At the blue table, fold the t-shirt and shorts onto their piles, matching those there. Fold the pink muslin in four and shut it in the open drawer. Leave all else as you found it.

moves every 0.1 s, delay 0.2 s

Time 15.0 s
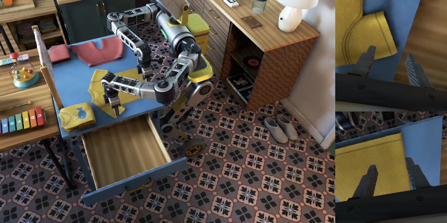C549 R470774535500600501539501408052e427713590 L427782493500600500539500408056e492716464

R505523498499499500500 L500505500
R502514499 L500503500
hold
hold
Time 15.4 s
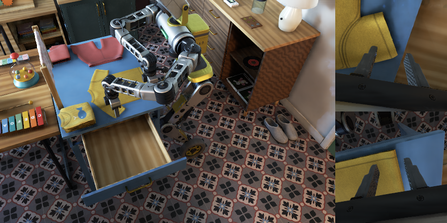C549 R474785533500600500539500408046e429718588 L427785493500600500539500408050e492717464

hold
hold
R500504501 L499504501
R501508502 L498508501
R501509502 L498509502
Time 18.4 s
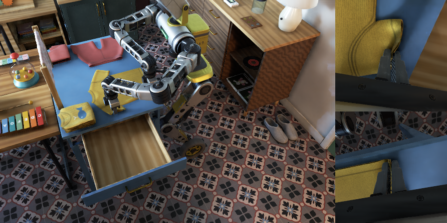C549 R473790538500600500539500408005e426721591 L425791498500600500539500408005e487720466

hold
hold
R499501502499500500500 L499496503499500499500
R498500502497500499500 L497490506497500498500
R498498502496500498500 L496486507496500498500
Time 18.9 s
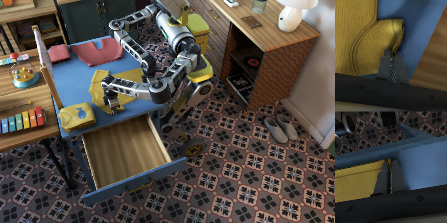C549 R472790538500600500539500408005e426721592 L424791499500600500539500408005e487720466

R499497503495500498500 L496485508496500498500
R499496503495500498500 L496485509496500498500
R499496503494500498500 L495484511495500498500
R498496503494500497500 L494484513494500498500
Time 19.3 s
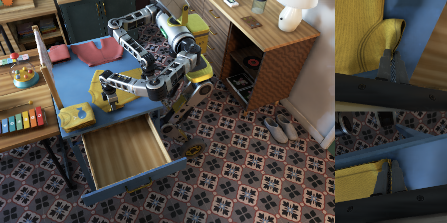C549 R472789539503600493539492408005e423721597 L423785502503600494539493408005e482716470

R498496503494500497500 L494485514494500498500
R498497504494500497500 L493485516494500498500
R498497505494500497500 L493486517494500497500e480488520
R498497505493500497500 L492488519494500497500
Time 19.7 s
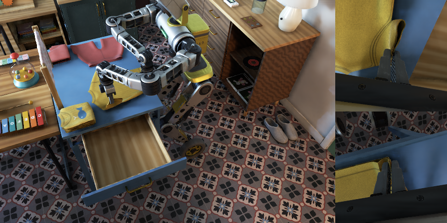C549 R471788541506599485539484409005e420721602 L421778507506599486539485409005e477713474

R498497505493500497500 L491490520494500497500
R498498506493500497500 L491493521494500497500
R498498506493500497500 L490495521494500497500
R497499506493500497500 L490498522494500498500
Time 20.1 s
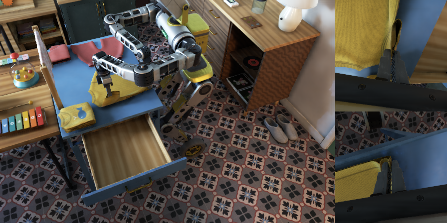C549 R470786543511596474538471412005e416723612 L417772517510597476538474411005e466709487

R497499505493500497500 L491500522493500498500
R498500505493500497500 L492503521493500497500
R498501505493500497500 L491506520494500497500
R497501505493500497500 L491509519494501497500
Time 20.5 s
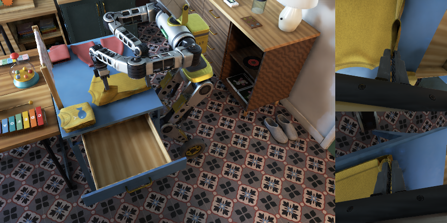C549 R469786545516592463536460416005e414725621 L413772526514593466537464414005e458710500

R498501505493500497500 L492510518494501498500
R499502505494500497500 L493511516494500498500
R498502504494500497500 L494512514494500498500
R498502504494500497500 L495513513495500498500
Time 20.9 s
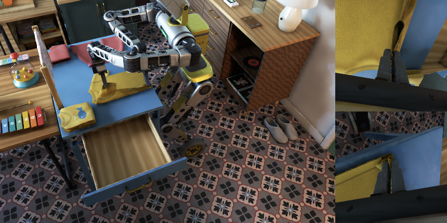C549 R468786547519587454534451420005e414728629 L410775534518589459535455417004e454712511

R499502503494500498500 L495513512495500498500
R499502503495500498500 L495513510495500498500
R499502503495500498500 L496512508496500498500
R499502502496500498500 L497511507496500499500
